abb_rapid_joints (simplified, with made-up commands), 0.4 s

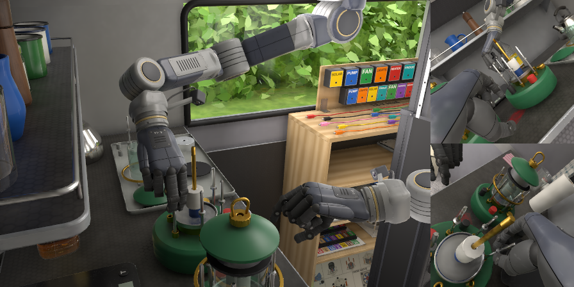R joints 12 75 -68 38 100 -71 -66, 632 -30 129, 2 7 -100, 12 99 7, 4, tips 15 36 124, 24 55 126, 6 55 125, -10 43 56, -22 41 51. L joints 85 49 -127 111 -40 -10 80, 459 89 88, 52 -37 -77, -63 44 -64, 29, tips 15 -16 124, 15 -77 125, 6 -44 74, -10 -40 66, -21 -39 59. Torso joints 643. Base. Camera 858 524 503, -45 -80 -40, -87 50 0
T_ROB_R: MoveAbsJ [12.4,74.6,-68.0,38.2,100.0,-71.4,-66.4], v10, fine, tool0;
T_ROB_R: g_MoveTo 3.7;
T_ROB_R: Set_thumb [14.7,36.3,124.1];
T_ROB_R: Set_index [23.7,55.1,125.5];
T_ROB_R: Set_middle [5.8,55.0,125.3];
T_ROB_R: Set_ring [-9.9,43.0,55.8];
T_ROB_R: Set_little [-21.8,41.5,50.7];
T_ROB_L: MoveAbsJ [85.5,49.2,-126.8,110.8,-39.9,-9.6,79.9], v10, fine, tool0;
T_ROB_L: g_MoveTo 28.9;
T_ROB_L: Set_thumb [14.8,-16.5,124.5];
T_ROB_L: Set_index [15.0,-77.2,125.2];
T_ROB_L: Set_middle [6.4,-43.5,73.9];
T_ROB_L: Set_ring [-9.9,-40.5,66.0];
T_ROB_L: Set_little [-21.0,-39.2,59.5];
Set_torso [643.3];
Set_base [0.0,0.0,0.0];

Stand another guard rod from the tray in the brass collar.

T_ROB_R: MoveAbsJ [12.6,74.9,-70.0,38.0,101.8,-70.5,-66.9], v20, fine, tool0;
T_ROB_R: g_MoveTo 0.0;
T_ROB_R: Set_thumb [16.0,49.6,119.5];
T_ROB_R: Set_index [22.4,48.2,123.1];
T_ROB_R: Set_middle [5.5,49.3,122.4];
T_ROB_R: Set_ring [-10.0,42.4,56.0];
T_ROB_R: Set_little [-21.1,40.6,51.1];
T_ROB_L: MoveAbsJ [85.6,49.0,-126.8,110.7,-40.0,-9.4,79.9], v10, fine, tool0;
T_ROB_L: g_MoveTo 28.8;
T_ROB_L: Set_thumb [14.6,-16.7,124.4];
T_ROB_L: Set_index [15.0,-77.3,125.2];
T_ROB_L: Set_middle [6.3,-43.5,73.7];
T_ROB_L: Set_ring [-10.0,-40.4,65.8];
T_ROB_L: Set_little [-20.6,-39.3,59.5];
Set_base [0.1,0.0,0.0];
